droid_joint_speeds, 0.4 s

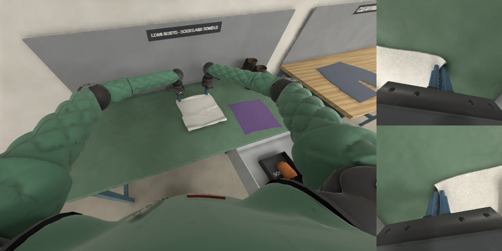R joints 69 33 -84 65 77 -80 -69, 941 -280 216, -6 -1 -100, -98 -19 6, 5. L joints 73 13 -94 65 81 -77 -26, 894 -46 214, -6 -1 -100, 98 19 -6, 4. Torso joints 788. Base. Head -8 54. Camera 138 -13 916, 57 -8 -81, -14 -99 0

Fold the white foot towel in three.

[0.02, 0.11, 0.02, 0.22, -0.03, 0.00, 0.10, 1.00, 0.05, 0.07, 0.00, 0.20, -0.06, -0.02, 0.14, 1.00, 0.000, 0.000, 0.000, 0.000, 0.00, 0.00]
